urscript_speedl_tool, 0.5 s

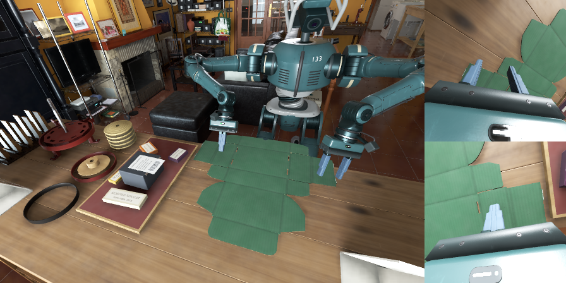R 4 547 696, -15 88 -45, -95 0 32, 0. L 357 516 493, -25 93 -28, -97 -26 2, 56. Base. Camera 1450, -4 59 81, 100 6 0

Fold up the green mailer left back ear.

speedl(in_tool([-0.145, -0.193, -0.067, -0.01, 0.18, -0.01]), a=5) # right
rq_move(254) # right
speedl(in_tool([0.007, 0.019, -0.031, -0.32, -0.70, -1.64]), a=5) # left
rq_move(113) # left
set_base([0.000, 0.000, 0.000])
